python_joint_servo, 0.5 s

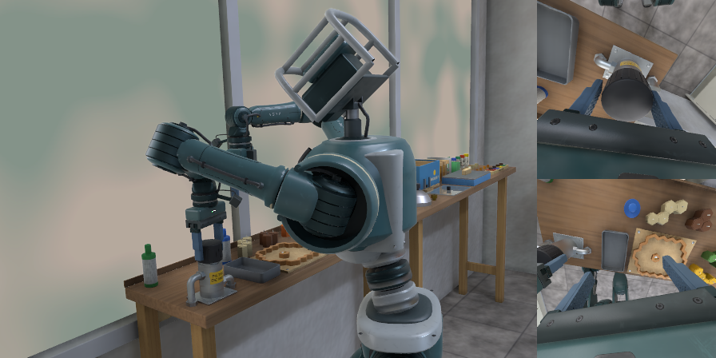R joints 141 56 -125 113 -62 89 -131, 388 -263 1118, 0 0 -100, 0 -100 0, 110. L joints 112 4 -111 92 -67 72 66, 409 -48 996, -1 -1 -100, 24 97 -1, 74. Torso joints 406. Base. Camera -115 1104 1379, 29 -94 -16, -96 -29 -5
right.servo_j([2.469, 0.977, -2.183, 1.980, -1.080, 1.553, -2.293])
right.gripper.move(0.110)
left.servo_j([1.952, 0.075, -1.931, 1.599, -1.171, 1.248, 1.148])
left.gripper.move(0.074)
torso.move(0.406)
base.move(0.000, 0.000, 0.000)

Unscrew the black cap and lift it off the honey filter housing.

right.servo_j([2.468, 0.976, -2.183, 1.981, -1.082, 1.552, -2.292])
left.servo_j([1.852, 0.109, -1.820, 1.603, -1.285, 1.341, -0.023])
